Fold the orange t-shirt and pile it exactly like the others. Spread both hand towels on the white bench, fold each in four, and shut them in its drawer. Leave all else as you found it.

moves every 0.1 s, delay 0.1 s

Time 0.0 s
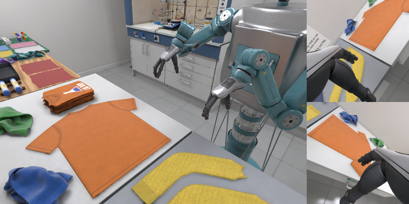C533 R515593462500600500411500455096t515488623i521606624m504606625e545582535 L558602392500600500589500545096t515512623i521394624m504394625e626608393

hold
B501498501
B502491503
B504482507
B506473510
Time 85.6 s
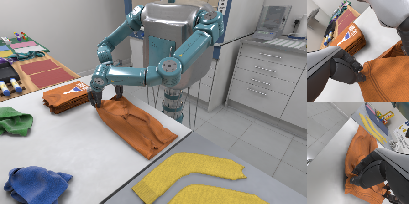C533 R450625463500600500552500414002t515535625i521553625m504552626e419582552 L426625441500600500578500437001t515463626i522446626m504449626e514572417

R502493498 L502493498
hold
R500499500
L500500500
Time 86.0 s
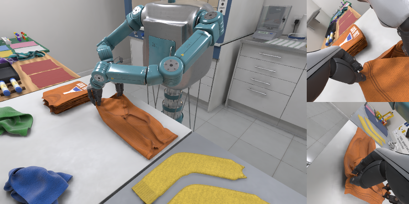C533 R451622462500600500552500414002t515535625i521553625m504552626e418582550 L427622440500600500578500437001t515463626i522446626m504449626e515571415

hold
hold
R501495499e497496497 L502495498
R503490497 L503490496501500501500
R505486496501501501500 L504486495
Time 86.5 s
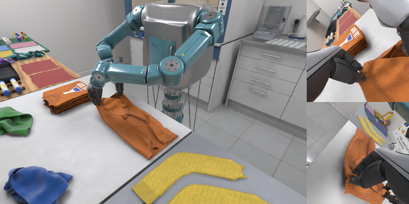C533 R451621462500600500552500414002t515535625i521553625m504552626e418581550 L427621439500600500578500437001t515463626i522446626m504449626e515571415

R506485495502501502500 L505485494502500501500
R508482493502501502500 L506482493502500502500
R509481492502501502500 L507480491502500502500
R511479490502501502500 L509479488502500502500e511491486
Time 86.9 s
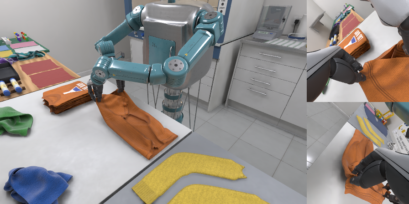C533 R454614460497600503550504414002t515535625i521553625m504552626e417580545 L429614437497600502578504438001t515463626i522446626m504449626e518570411

R512478489502502502500 L511479487502500502500
R514479487503502502500 L513480486503500502500
R515481486503502503500 L513480486504500503500
R515483486503501504500 L513482485504500503500
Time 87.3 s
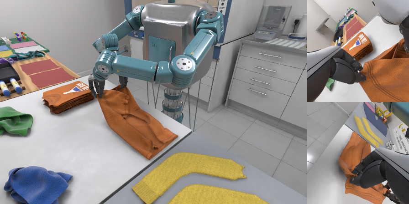C533 R459605455494600506548508413002t515535625i521553625m504552626e417577534 L434605431494600506578509438000t515463626i522446626m504449626e523567405

R514484486503501503500 L513485485503500503500
R512487487503501502500 L512488487503500503500
R511490488502501502500 L511491489
R510492490502501502500 L510493490502501501500
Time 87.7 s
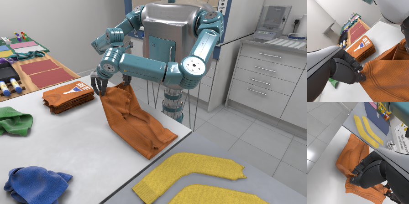C533 R464599449490599511546514412002t515535625i520553625m504552626e419573522 L439599426489599511578515439000t515463626i522446626m504449627e530567401

R508493492501501502500 L508494491502501502500
R505496495 L504497495501500501500
hold
L500499500
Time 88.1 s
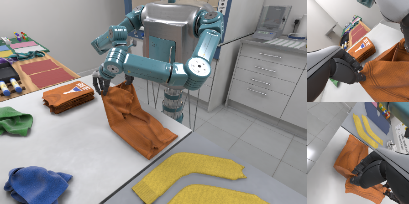C533 R467597446488599512545516412002t515535625i520553625m504552626e421571515 L442597423488598513577517439000t515463626i522446626m504449627e534567399

hold
hold
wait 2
R500500500501500500500
hold
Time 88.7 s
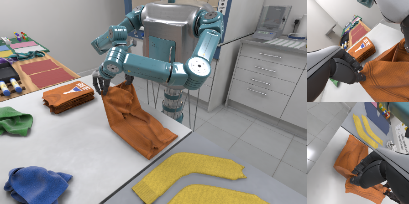C533 R467597446488599512545516412002t515535625i520553625m504552626e421571515 L442597423488599512577517439000t515463626i522446626m504449627e534566399

B500505500
B500516500
B500531500
L502500498 B500544499
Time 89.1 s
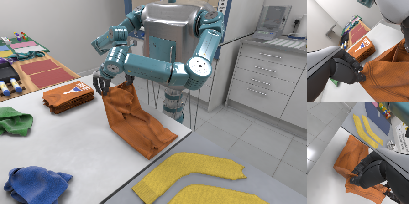C533 R468597445488598513545517412002t515535625i520553625m504552626e423571513 L443597421488599512577517438000t515463626i522446626m504449627e536566397

B500553499
B500556499
B500554499
B500547500
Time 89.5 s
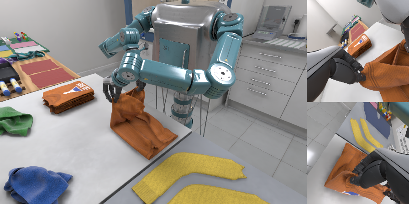C533 R484597429488598513545517412002t515535625i520553625m504552626e438571497 L458597405488599512577517438000t515463626i522446626m504449627e551566381

B500536500
B500522500
hold
hold
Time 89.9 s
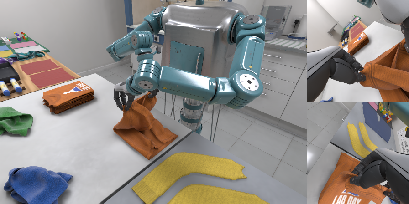C533 R495597416488598513545517412002t515535625i520553625m504552626e450571485 L470597393488598513577517438000t515463626i522446626m504449627e562566369

B500500500
hold
hold
hold
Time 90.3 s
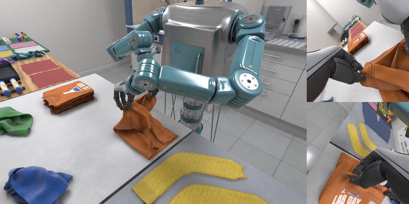C533 R495597416488598513545517412002t515535625i520552625m504552626e450571485 L470597393488598513577517438000t515463626i522446626m504449627e562566369

hold
hold
hold
hold
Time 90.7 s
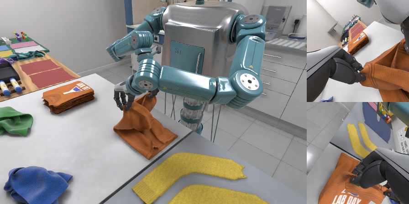C533 R495597416488598513545517412002t515535625i520552625m504552626e450571485 L470597393488599513577517438000t515463626i522446626m504449627e562566369

hold
hold
hold
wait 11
R502503498501500501500 L502503498502500502500
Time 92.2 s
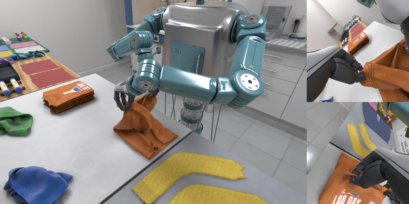C533 R495597416488598513545517412002t515535625i520552625m504552626e450571485 L470597393488599513577517438000t515463626i522446626m504449627e562566369

R504507496503501503500 L504507496503500503500
R505510495504501504500 L505510494505500504500
R506512495504501505500 L506512493506500505500
R506514494505501505500 L507515492507499507500
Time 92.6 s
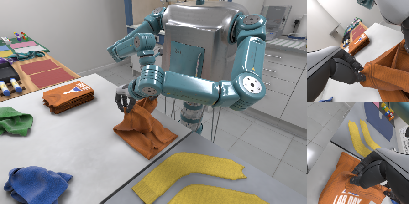C533 R496599415485597516543521412002t515535625i520552625m504552626e452571482 L471599392485597517576523439000t515463626i522446626m504449627e565569369

R508516492506501506500 L508517491507499508500
R509519491506501507500 L508519490508500508500
R509520491506501507500 L508521490509500508500
R509521492506502507500 L508522491508500508500
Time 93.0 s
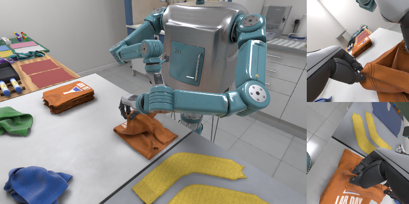C533 R499606412477594525540532414002t515535625i520552625m504551626e457571475 L474606388474593527573537443000t515463626i522446626m504449627e572576371

R509521492505502506500 L508522491507500507500
R508520493504501505500 L507521492507500507500
R507519494504501505500e512497488 L506519493506500506500
R506516495504501505500e510493488 L505516494505500505500
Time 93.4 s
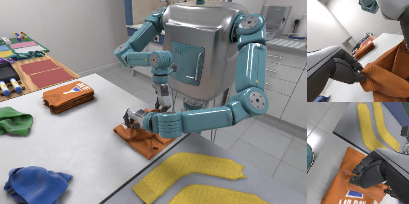C533 R502614409469590532534542416002t515535625i520552625m504551626e464571469 L477615385465586537568551448000t516463626i522446626m504449627e575584375

R506513495503501504500e508493489 L504514494505500504500
R505512496502500503500e507495491 L504513495504500503500
R503510497502500502500e506495493 L503510497503500503500
R502505499 L501505499
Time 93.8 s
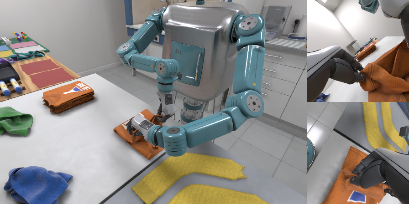C533 R504620407464586537531548418002t515535625i520552625m504551626e468569464 L479621383459580543565559452000t516463626i522446626m504449627e574587378

R501502500
hold
hold
hold
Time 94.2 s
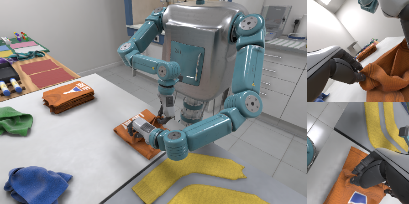C533 R505622407464585538530549419002t515535625i520552625m504551626e469568463 L479622383458579545564561453000t516463626i522446626m504449627e574587379

hold
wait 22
R500500500499500499500t501510497i500496499m500498499 L500500499498500499500t500488496i498507498m501503498
R500499500497500498500t501494500i501512502m500514502 L500500500497500497500t500505500i499491501m500487501
R500499500496500497500t500475500i501530501m500527501 L500499500496500496500t499527500i499476501m500473501
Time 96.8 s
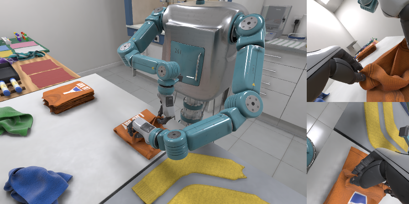C533 R505622407464586537531548418002t515535625i521553626m504552626e468568464 L479622382459580543565559452001t515462626i522445627m504448627e574587379

R500499500496500496500t501467499i500532500m500536499 L499498501495500496500t500535499i500466499m500463499
R499499500496500495500t500472499i500526499 L500499501495500495500t500530498i500472498m500473498
R498499500496500495500t500485499i500515498m500516498 L500499500495500494500t500516498i500483498m500484498
R499500500495499495500 L500499500494500494500t500506499
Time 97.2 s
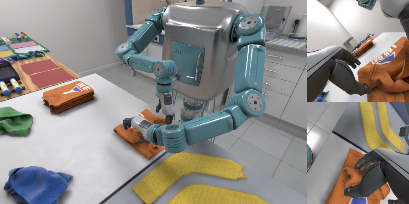C533 R505622407470590532534541415068t515504625i521587626m504588626e466570467 L479622382465586538568551448068t515495625i521412626m504412626e575586377

R499500500494499495500t500499500 L499499500493500494500
R499499501494500494500 L499499501493500493500
R499499501494500494500 L500499501493500493500e499489491
R499499500494500494500 L500499501492500493500
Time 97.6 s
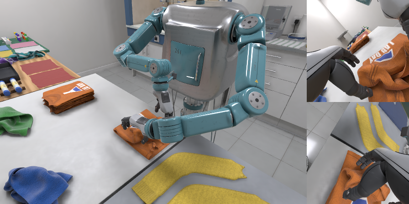C533 R505621407477594524537531413075t515502625i521592625m504592625e462572471 L479622382473592529573539443075t515498624i521408626m504408626e575583375

R499499500494499494500 L500499501492500493500
R499499500494499493500 L499498502493500493500
R499500501494500494500 L499499501493500493500
R499500501494500494500 L499500501493500493500
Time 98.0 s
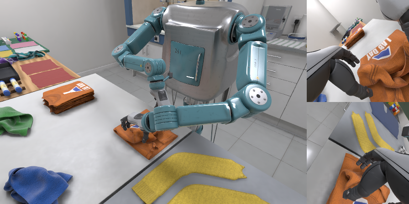C533 R505621406486598515540520411075t515502625i521592625m504592625e459575477 L479621382483597518576525440075t515498624i521408626m504408626e574578372

R499499500494499494500 L500499501493500493500
R499499500494499495500 L500499501493500494500
R499500500495500495500 L500500501494500494500
R499500500496500496500 L499499501495500495500
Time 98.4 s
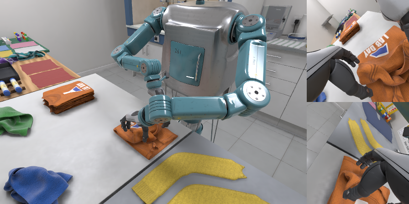C533 R505621406493600507542509410075t515502625i521592625m504592625e456577483 L480621382492599508578511438075t515498624i521408626m504408626e571575370

R500500500496500496500 L499499501495500495500
R500500500496500496500 L499499500495500496500
R499500501497500497500 L500500500496500496500
L500500500
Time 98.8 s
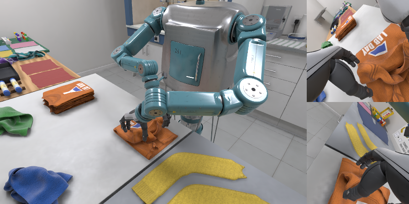C533 R505621406499600501542501409075t515502625i521592625m504592625e455579487 L480621382499600501578501438075t515498624i521408626m504408626e568573370

R500500500499500499500
hold
hold
hold
R498496503497498498500 L497497503497502497500
